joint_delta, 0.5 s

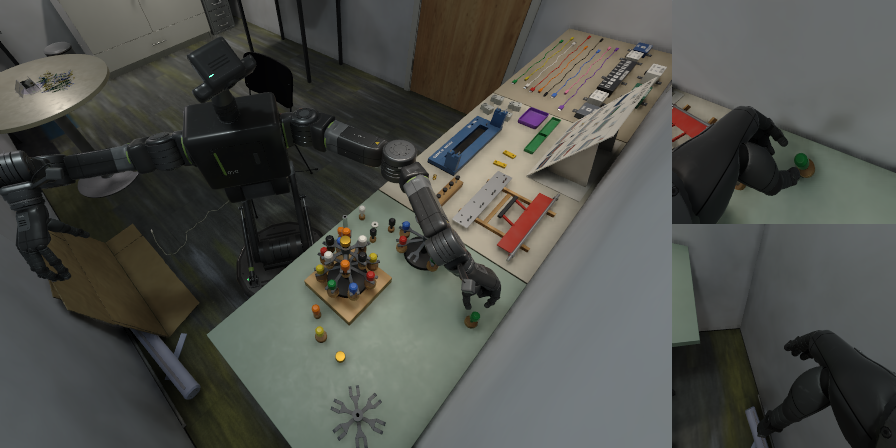R joints 116 89 -68 115 -86 90 -140, 399 -399 280, 3 20 -98, 99 -15 0, 96, tips 15 -12 123, 21 106 124, 4 106 125, -13 107 122, -28 104 102. L joints 98 49 -89 50 53 -73 95, 669 563 96, 30 -4 -95, -13 -99 0, 20, tips 15 -23 124, 15 -71 126, 6 -44 74, -10 -40 66, -21 -39 60. Torso joints 201. Base. Camera 939 181 913, -60 7 -80, 20 98 -6

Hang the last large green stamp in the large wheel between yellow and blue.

R499499500499500500500500t500500500 L475469477448512546508492t500494500i500506500m500500500r500500499l500500500 B500500500
